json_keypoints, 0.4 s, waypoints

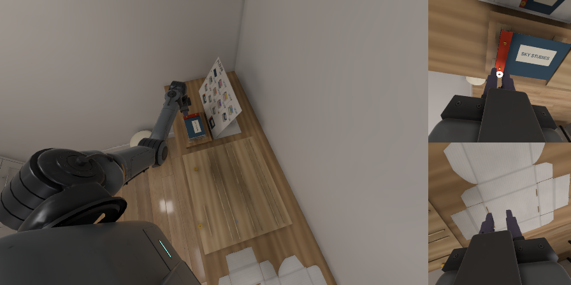R 139 -358 160, 3 -20 -98, -55 -82 15, 30. L 458 578 122, 0 0 -100, -45 -89 0, 14. Base. Head 47 66. Camera 201 43 942, 28 30 -91, 73 -68 0
{"right": {"points": [135.5, -333.7, 277.3, 153.0, -337.6, 156.1, 125.7, -378.3, 163.6]}, "left": {"points": [457.9, 577.9, 242.0, 450.1, 562.3, 122.0, 465.6, 593.2, 121.9]}, "base": [0.0, 0.0, 0.000], "head": [0.819, 1.152]}

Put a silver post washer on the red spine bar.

{"right": {"points": [135.4, -333.8, 277.3, 152.9, -337.7, 156.1, 125.6, -378.4, 163.6]}, "left": {"points": [457.7, 577.2, 233.6, 450.5, 563.1, 113.6, 464.6, 591.2, 113.6]}, "base": [0.1, 0.1, 0.000], "head": [0.818, 1.152]}
